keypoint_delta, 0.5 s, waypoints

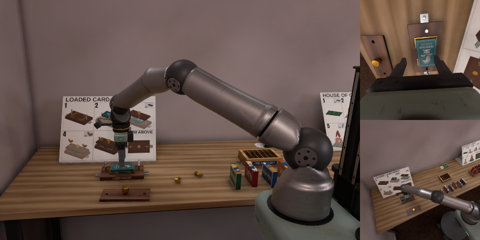R -219 500 1128, 0 100 0, -13 0 99, 73. Base. Camera 1334, 0 28 96, 100 -1 0

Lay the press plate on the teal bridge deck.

R532488366493500518509501478 B500500500
